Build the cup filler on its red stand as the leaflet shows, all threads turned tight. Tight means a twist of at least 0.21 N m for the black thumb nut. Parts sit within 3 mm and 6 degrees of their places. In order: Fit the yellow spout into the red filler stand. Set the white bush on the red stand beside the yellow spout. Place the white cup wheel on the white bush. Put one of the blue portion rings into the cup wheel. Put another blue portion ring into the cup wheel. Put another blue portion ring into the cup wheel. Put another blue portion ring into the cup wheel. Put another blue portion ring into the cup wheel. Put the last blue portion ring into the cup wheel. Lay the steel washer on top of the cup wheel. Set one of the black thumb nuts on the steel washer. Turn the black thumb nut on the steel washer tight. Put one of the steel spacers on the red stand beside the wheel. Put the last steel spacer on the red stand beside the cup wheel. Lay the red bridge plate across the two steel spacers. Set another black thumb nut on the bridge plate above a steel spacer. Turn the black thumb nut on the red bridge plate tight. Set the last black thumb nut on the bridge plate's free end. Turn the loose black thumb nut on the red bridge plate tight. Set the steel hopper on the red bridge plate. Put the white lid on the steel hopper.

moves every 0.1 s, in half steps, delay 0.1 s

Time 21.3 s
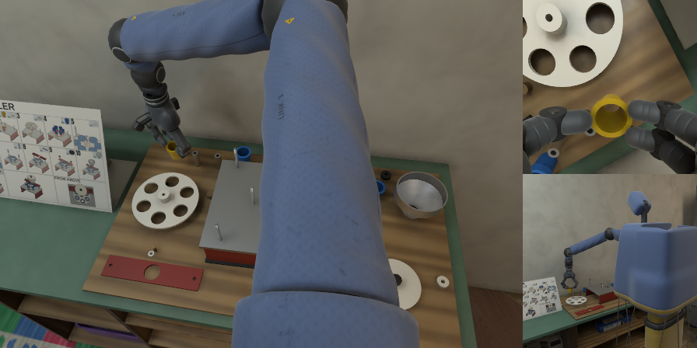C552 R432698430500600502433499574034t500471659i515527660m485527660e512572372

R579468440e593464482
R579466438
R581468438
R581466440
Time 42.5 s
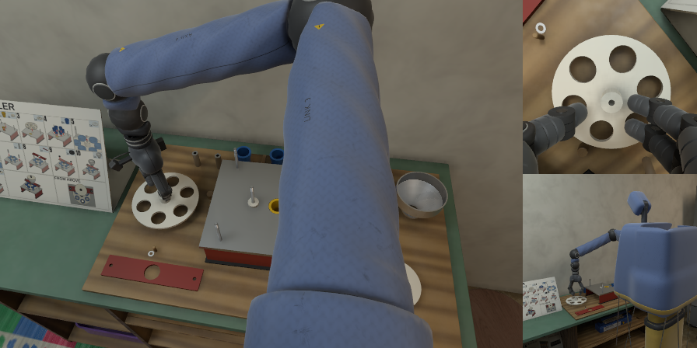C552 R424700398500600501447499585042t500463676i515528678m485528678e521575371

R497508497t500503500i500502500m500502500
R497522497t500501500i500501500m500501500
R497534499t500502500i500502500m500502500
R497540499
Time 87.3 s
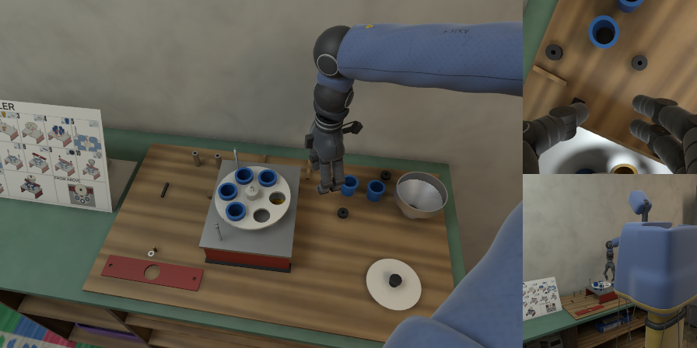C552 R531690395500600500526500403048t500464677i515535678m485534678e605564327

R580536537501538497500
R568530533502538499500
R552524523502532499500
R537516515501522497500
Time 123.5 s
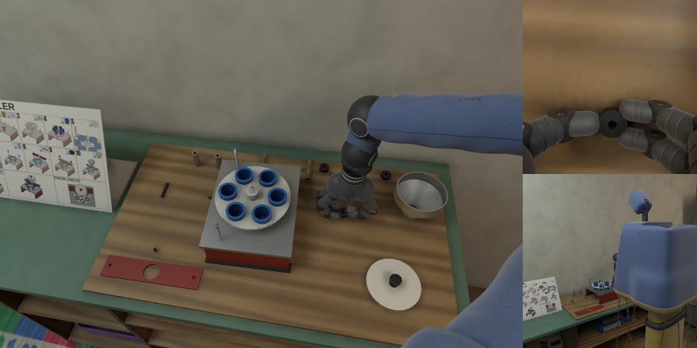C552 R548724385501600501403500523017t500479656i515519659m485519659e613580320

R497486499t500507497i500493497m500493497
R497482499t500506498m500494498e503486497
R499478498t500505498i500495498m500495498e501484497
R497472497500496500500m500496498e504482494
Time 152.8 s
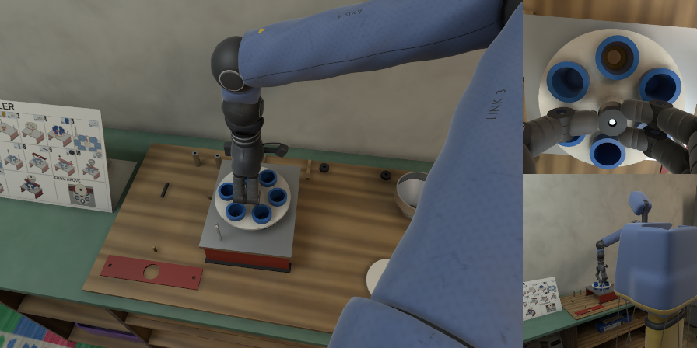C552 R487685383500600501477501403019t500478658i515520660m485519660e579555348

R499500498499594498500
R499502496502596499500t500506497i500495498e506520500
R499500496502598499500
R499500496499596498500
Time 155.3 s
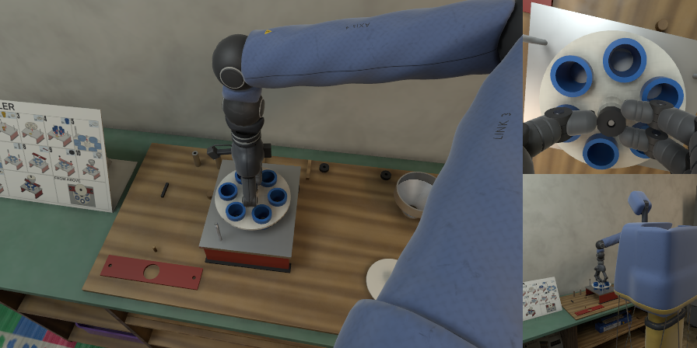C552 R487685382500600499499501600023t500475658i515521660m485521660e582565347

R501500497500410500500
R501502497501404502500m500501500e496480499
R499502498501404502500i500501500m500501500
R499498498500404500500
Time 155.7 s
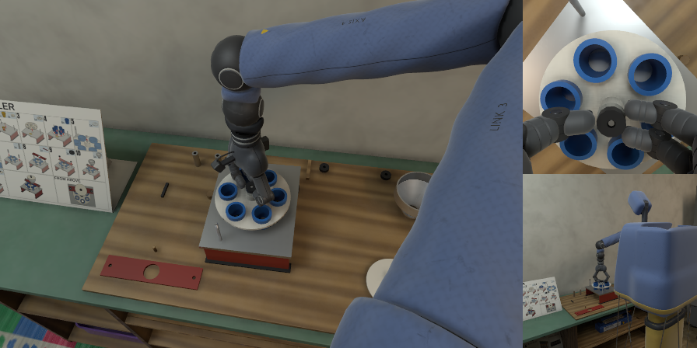C552 R487685382500600499442501582028t500473658i515524660m485524660e581561347

R497500499500404500500e492480502
R498500501501404502500
R500500500501406502500e495476497
R500502500500406500500i500501500
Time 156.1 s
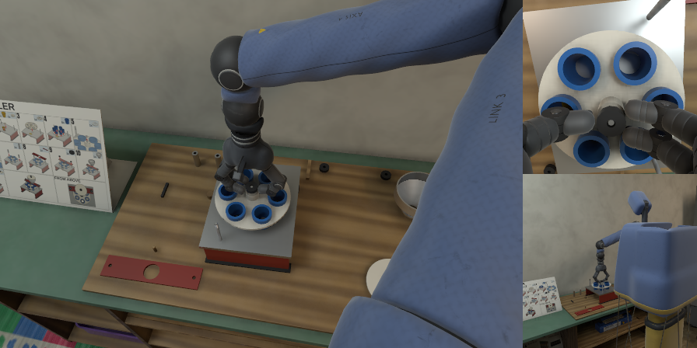C552 R487685382501600499403501522029t500473658i515524660m485524660e579557348

R498500501502408499500e498496501
R497500499500410500500
R497500499500408500500
R496500501501406502500
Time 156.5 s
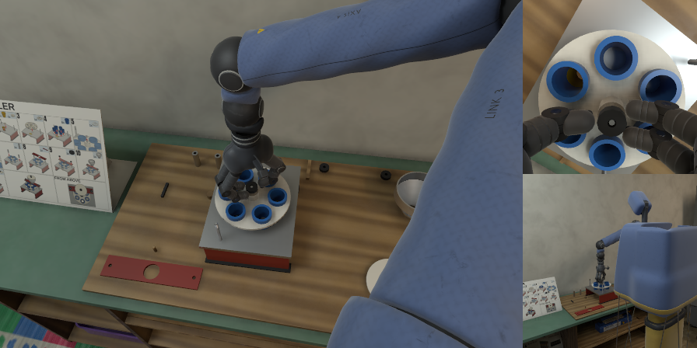C552 R487685382501600500411501455029t500473658i515525660m485524660e578555348

R496500499501404502500e495480497
R497500499500404500500
R497498499500404500500
R495500497501404502500e493478498
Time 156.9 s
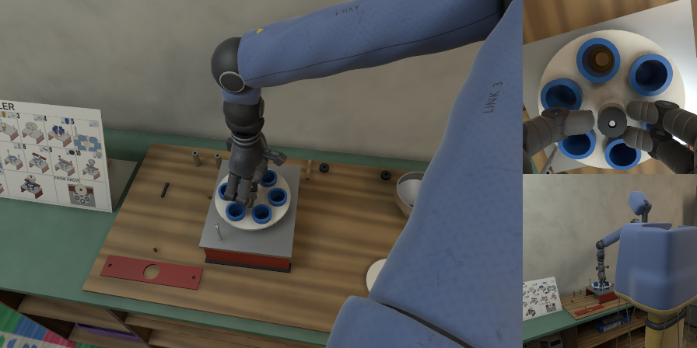C552 R487685383501600501463501407029t500473658i515525660m485524660e577551348

R495502497501404502500
R497500497501404502500
R497500497500404500500e492482501
R497500497500404500500
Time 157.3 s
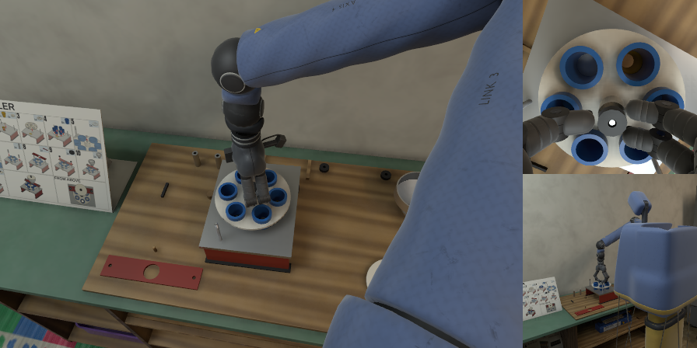C552 R487685383500600501533501406029t500473658i515525660m485524660e575547348

R497500497501406502500e489478499
R497500497501404502500
R497500497501404502500e487474498
R497500497500404500500
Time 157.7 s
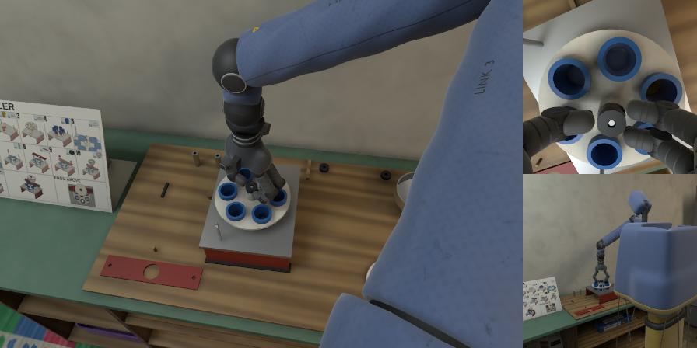C552 R486685383499600500587501451029t500473658i515525660m485524660e573542348

R499500496500404500500
R499500496501406502500e489480499
R499500496501406502500
R499500496501404502500
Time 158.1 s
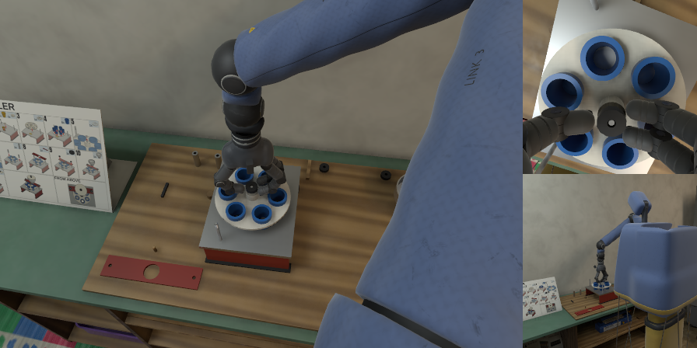C552 R486685382499600500598501521029t500473658i515525660m485524660e569536348

R498502494500404500500e479476501
R499500496500404500500
R499498496500414500500
R501500497500452500500e491484499
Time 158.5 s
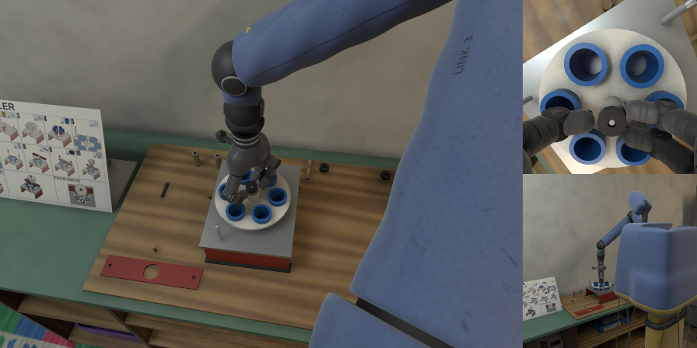C552 R486685382499600499559501580029t500473658i515525660m485524660e565531348

R499500498500486500500
R497500499
R497500499500500500500
hold
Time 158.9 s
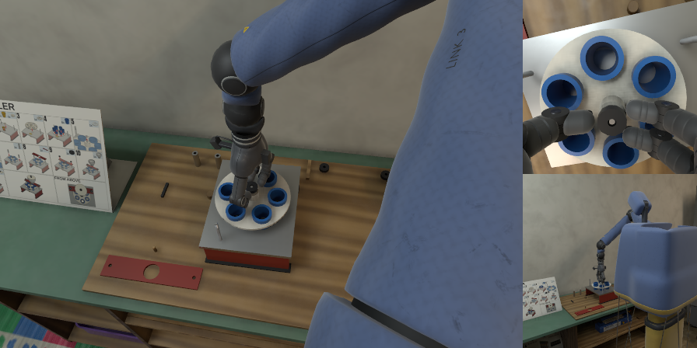C552 R487685382500600499540501591029t500473658i515525660m485524660e563529348

hold
Rt500506500i500494500m500494500e511512501
R497502497500502500500t500501500i500499500m500500501e517520501
Rt500504498i500497499m500497499e519524500
R499502498500502500500t500502500i500497500m500497500e518524498
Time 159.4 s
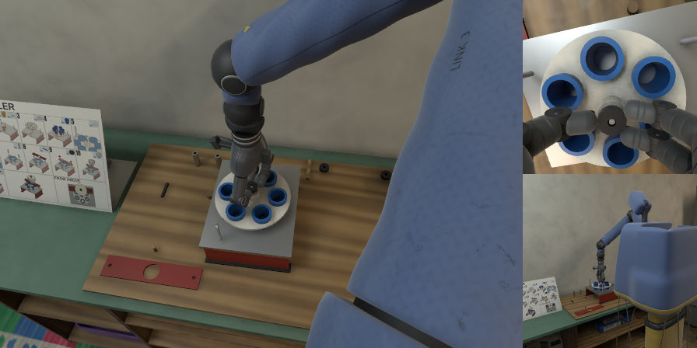C552 R487685382499600499541501591023t500476658i515522660m485522660e565531348

R497500499500506500500t500503501i500496501m500495500e512514498
R497500499500516500500t500498501i500501501e506508500
R497500499499546498500m500499500
R496502499499578498500t500505497i500495497m500496497
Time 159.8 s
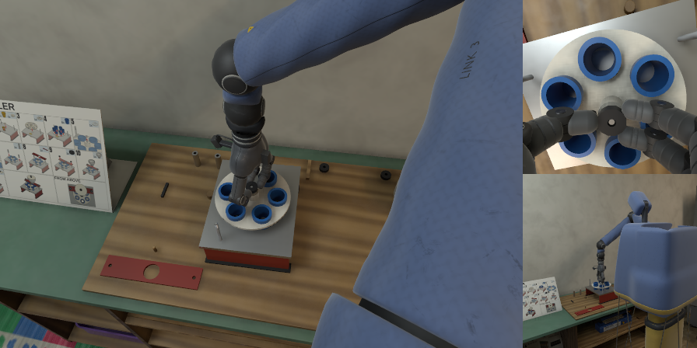C552 R487685382499600499546501589021t500477659i515521661m485519660e567534348

R496502499502592499500t500512494i500490495m500492495
R497500499502594499500t500516492i500487494m500488494e518522496
R496500499499596498500
R496500499499596498500
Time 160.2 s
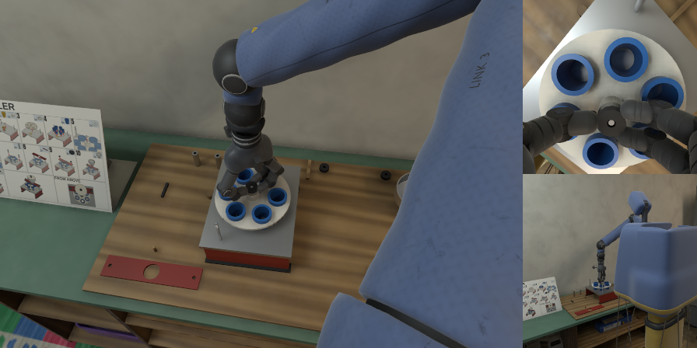C552 R486685382499600500590501544019t500478658i515519659m485519659e571539348

R498498501499596498500m500488495
R498500501502596499500e514520498
R498500501502594499500
R498498501499594498500
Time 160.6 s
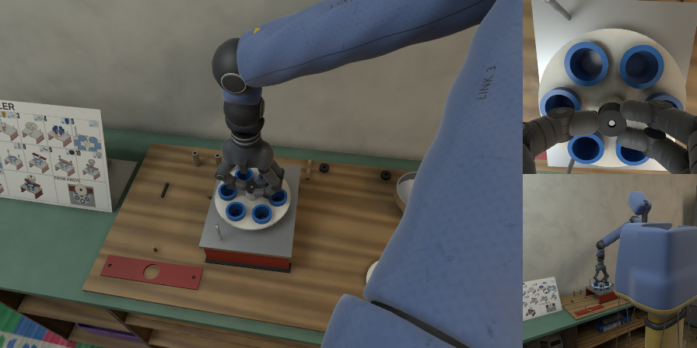C552 R486685382499600500596501473018t500478658i515519659m485519660e574544348

R500500500499596498500e511524501
R500500500499596498500
R500500500500596500500e510516497
R500500500502596499500
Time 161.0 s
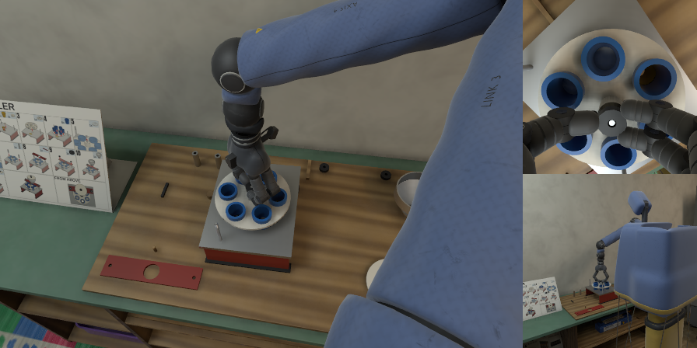C552 R487685383500600500555501417018t500479658i515519659m485519660e576549348

R499500498501594497500
R499500498499594498500
R499500498500596500500e508520499
R499500498500594500500e504506499
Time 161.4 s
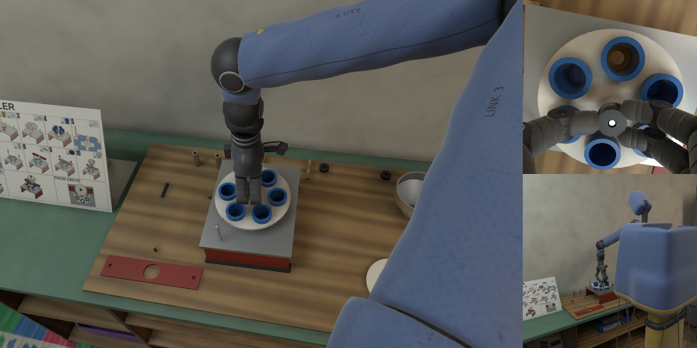C552 R487685383500600501496501400018t500479658i515520659m485519660e578554348

R499498498499590498500e498496501
R499498498499588498500
R499500496499592498500e506510498
R499500496499594498500
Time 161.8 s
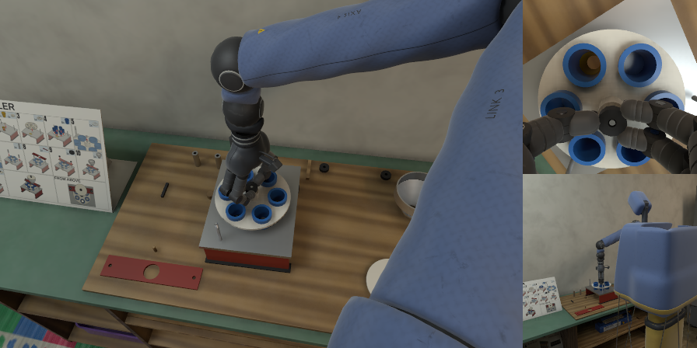C552 R487685383501600500432501426018t500479658i515520659m485519660e579555348

R499500496501596497500
R499500496501594497500e510518499
R499500496500596500500
R497500497500596500500e508516498
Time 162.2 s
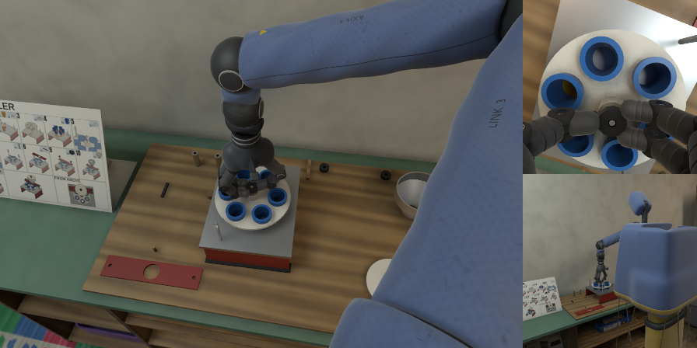C552 R488685382501600500400501496018t500479658i515520659m485519660e580559348

R497498497499596498500
R497500497499594498500
R495500497499584498500e508512498
R497498499500550500500
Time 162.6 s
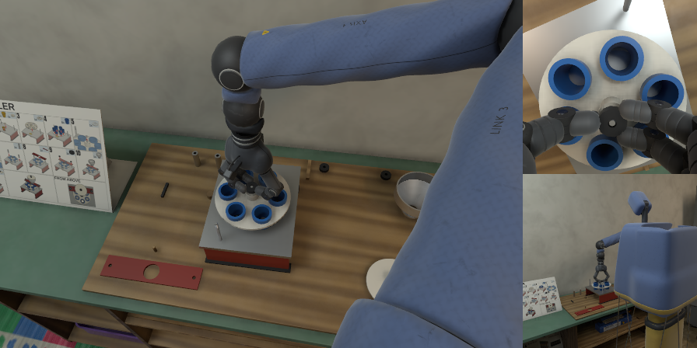C552 R487685382501600499422501562016t500479657i515517659m485518660e582564347

Ri500493497m500488494
hold
hold
R497498499499528498500e492472502
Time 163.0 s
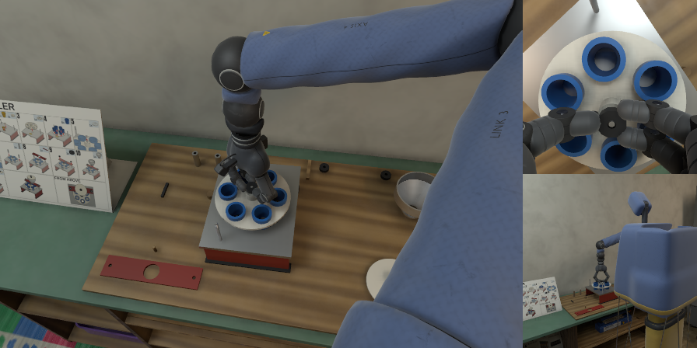C552 R487685382500600499437501578016t500479657i515516659m485518660e582564347

R497498499499552498500e492472502
R497498499500538500500
R500500500500516500500
Ri500495497m500486493
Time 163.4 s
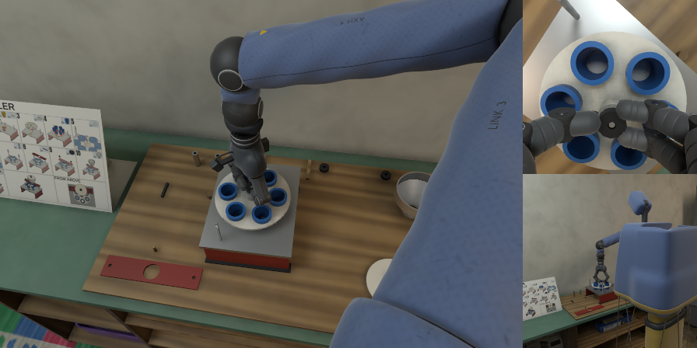C552 R487685381501600499455501590015t500479657i515515659m485519660e581561347

hold
R500498500500506500500
R500498500500528500500
R500500500500548500500e505504496
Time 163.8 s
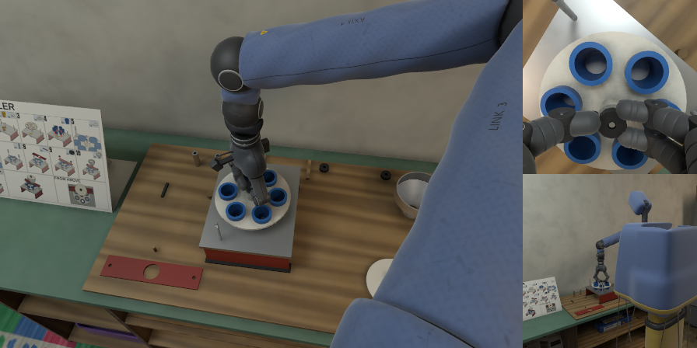C552 R487685381500600499459501591015t500479657i515515659m485519660e581561348

R500500500500540500500
hold
Rt500515493i500495498m500482492
hold
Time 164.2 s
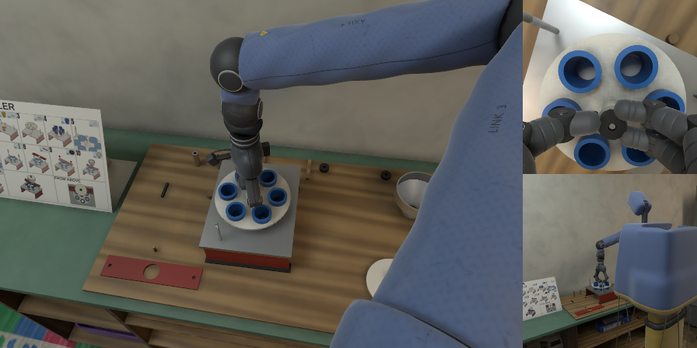C552 R486685381500600499480501598015t500479657i515513658m485521660e581562347

Rt500511495i500497499m500486494
R504498501t500504498i500499499m500495498
Rt500499499i500501499m500501500
R504496501t500498499i500503499m500502500
R504492501t500497499i500504499m500503499
R503480501t500496500i500505499m500503499
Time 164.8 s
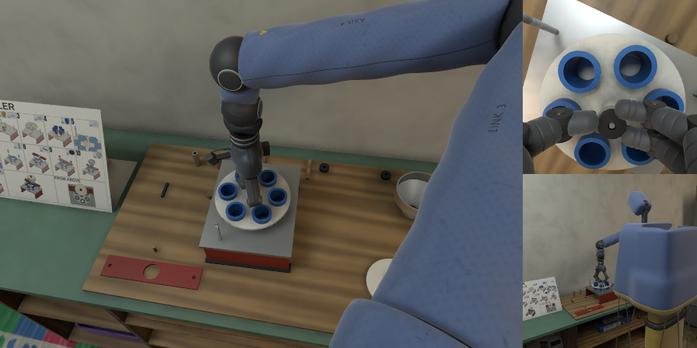C552 R486685381500600499481501598020t500477658i515515659m485523661e581561347

R498468507t500495501i500511500m500505500
R483456526t500497501i500512498m500503500
R463460542m500501500e458452518
R443486559500502500500i500503500m500499500e425450535
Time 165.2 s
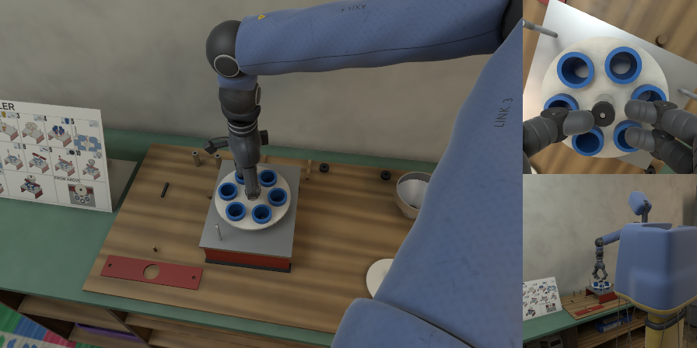C552 R485678385500600499482501598032t500472658i515526659m485527660e580558347

R430502576i500499501e416478545
R428518581502502499500e418510546
R431524579502502499500e419522543
R435528576502502499500e418524539
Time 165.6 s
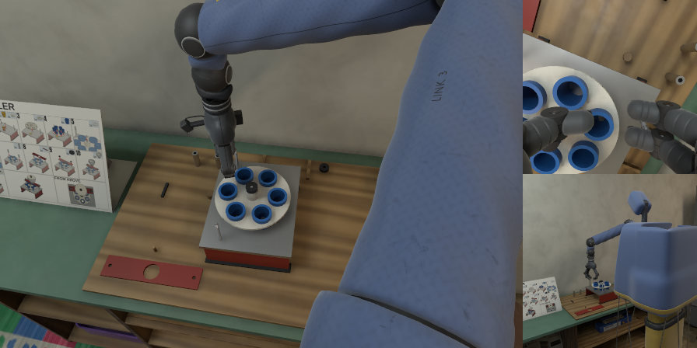C552 R470679401500600499483501599031t500472658i515526660m485526660e563553357

R432528575503502501500e415524536
R430534576504502501500
R433538577
R436548574504502501500
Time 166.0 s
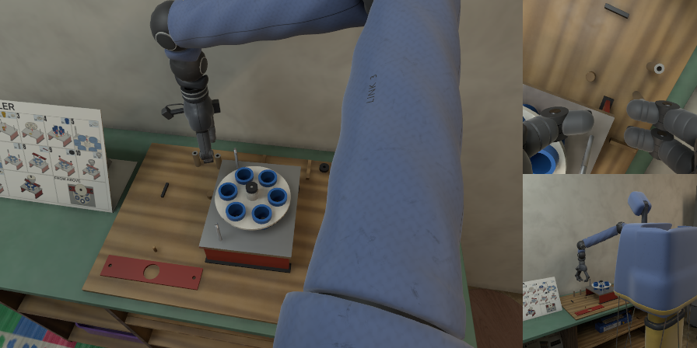C552 R456686418500600499485501599031t500472658i515526660m485526660e543558365

R438556569e420562526
R452562552504502499500e433562520
R466564537504502499500e446552514
R481556519
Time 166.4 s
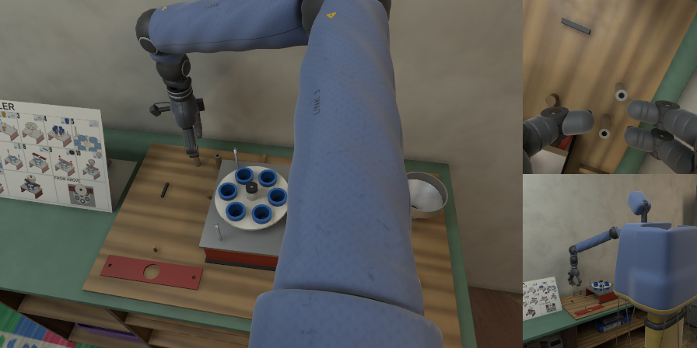C552 R444698432500600499487501599031t500472658i515526660m485526660e526570370

R491544505
R498524501503502501500
hold
hold
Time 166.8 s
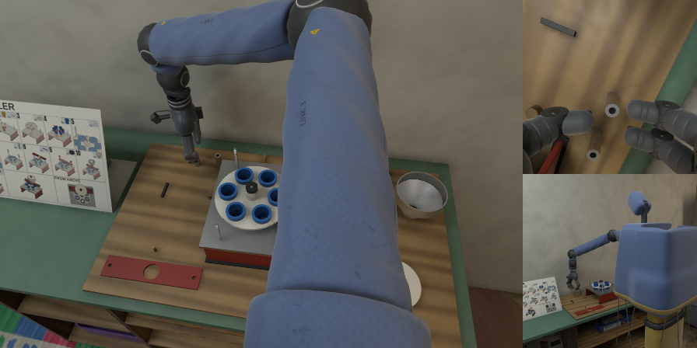C552 R442705434500600500488500599031t500472658i515526660m485526660e521576371

hold
R497514497
R497530499t500504499i500497499m500497499
R499544498t500503500i500497500m500497500
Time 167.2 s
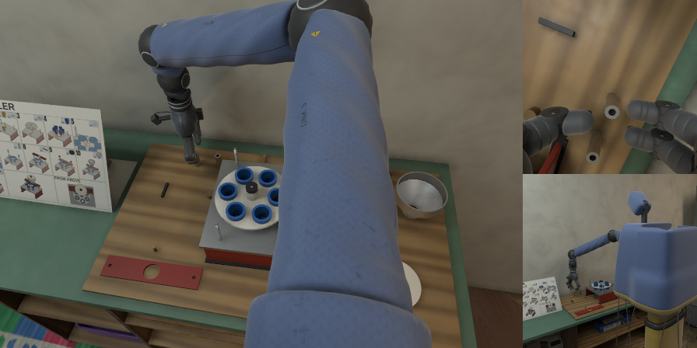C552 R442707434500600500488500599031t500472658i515526660m485526660e521577371

R499548498t500503499i500497499m500497499e485528505
R499550496t500508496i500493497m500493497
R497542497t500499500i500499500m500499500
R499534496t500504499i500495499m500496499
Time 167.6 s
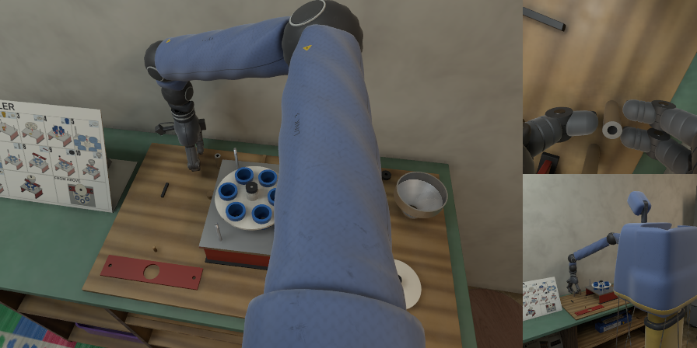C552 R442716434500600500488500599023t500477657i515522659m485522659e519583372

R499524498t500498503i500501502m500501502
R497512499t500502500i500498500m500498500
Rt500498501i500502501m500502501
Rt500499501m500501501
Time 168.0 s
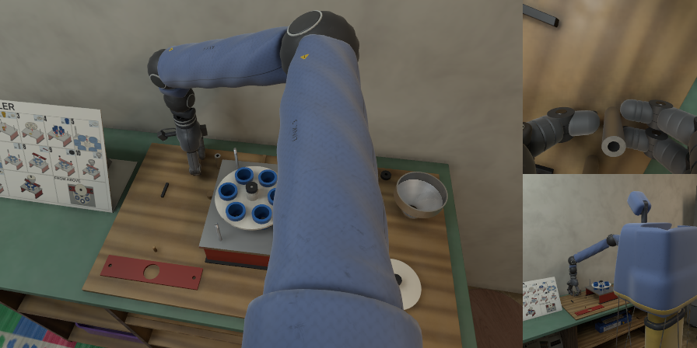C552 R442722434500600500488500599019t500478658i515520659m485520659e519587372

hold
Rt500504501i500496501m500497501
Rt500505500m500495500
Rt500505500i500495500m500495500
Rt500504500i500495500m500495500
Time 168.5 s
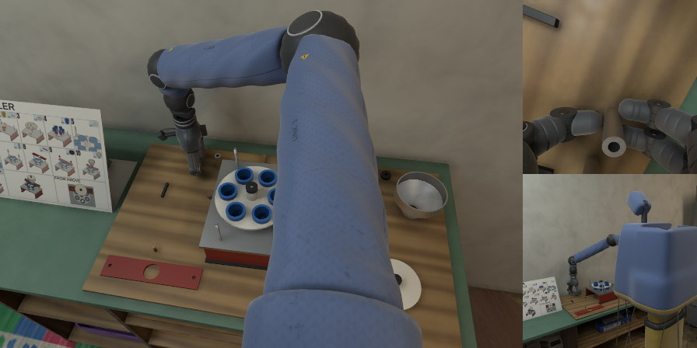C552 R442722434500600500488500599014t500481659i515517660m485518660e519587372

Rt500503500i500495500m500495500
Rt500503500i500495500m500495500
Rt500504500i500495500m500495500
Rt500499500i500499500m500499500
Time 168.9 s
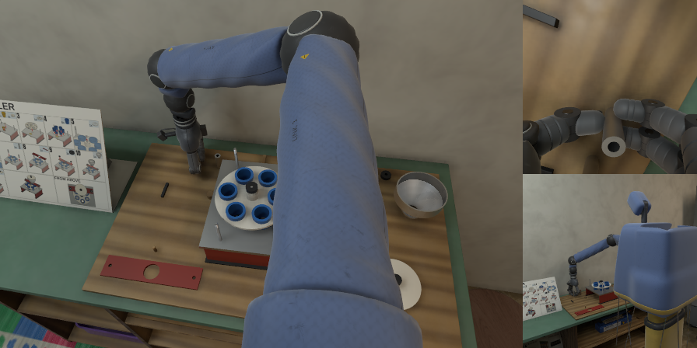C552 R442722434500600500488500599006t500484659i515512660m485513661e519587372

Rt500501499i500499499m500499499
Rt500503497i500498498m500497498
Rt500505497i500497498
Rm500496498
Rt500505498i500496498m500495498
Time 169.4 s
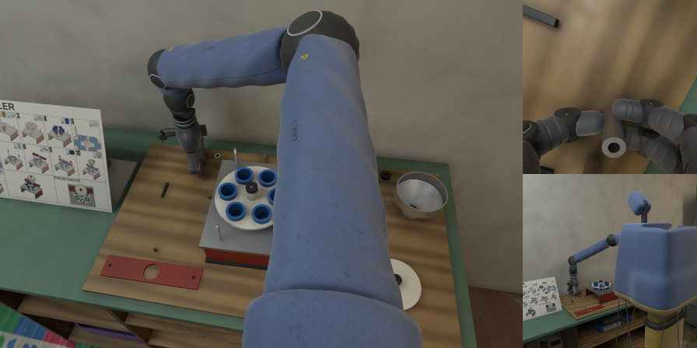C552 R442722434500600500488500599005t500485658i515512660m485513660e519587372

R499496498
R499492498
R497486499
R497482499
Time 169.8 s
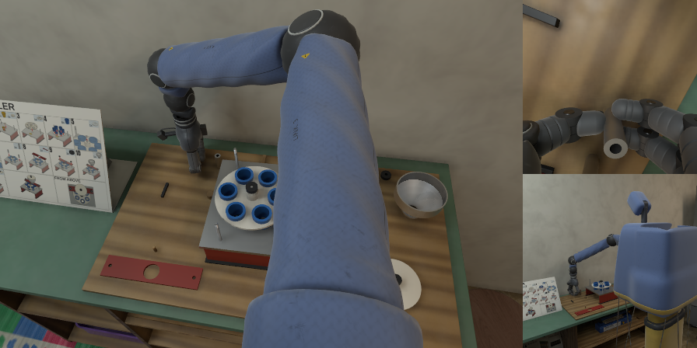C552 R443721434500600500488500599004t500485658i515511660m485512660e519587372

R499478498
R500474494
R505474475500496500500
R511472456500490500500
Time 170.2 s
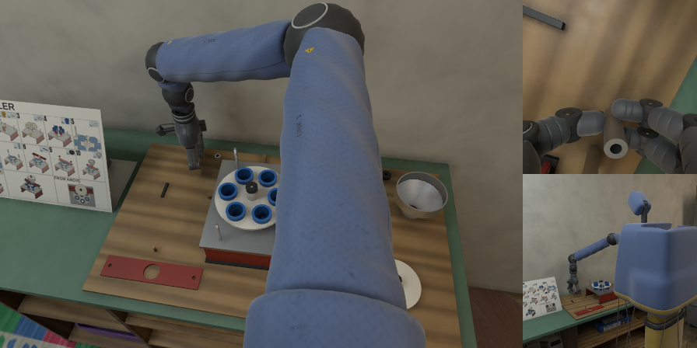C552 R443716433500600501488499599004t500485658i515511660m485512660e520584372

R519464435500486500500
R522456419499482498500e556450490
R527452409497480499500e554444486
R528450407497480499500e558448483
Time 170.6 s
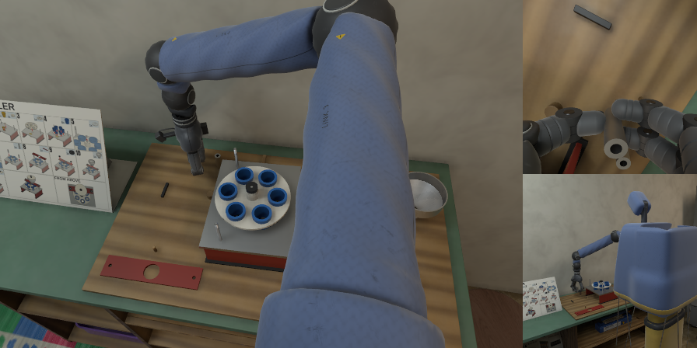C552 R447708421500600502478499598004t500485658i515511660m485512660e532576370

R529450402498480501500e559456481
R529446402498478501500e558456479
R529448402497478499500e554458478
R528450405497480499500e549460477
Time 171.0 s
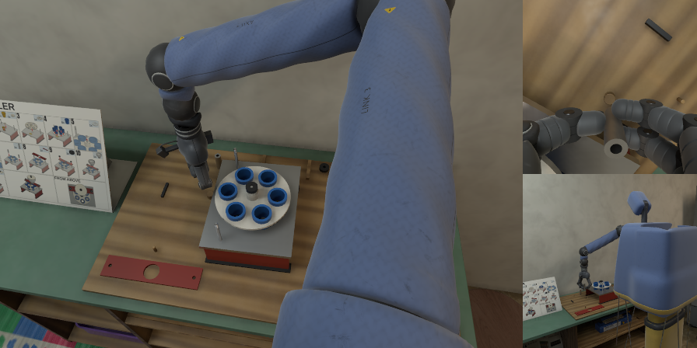C552 R453697401500600502463498593004t500485658i515511660m485512660e545565365

R528448405496480499500e549458476
R529450402496480499500e548460474
R529450402497480499500e542460474
R528452405497480499500e542462474
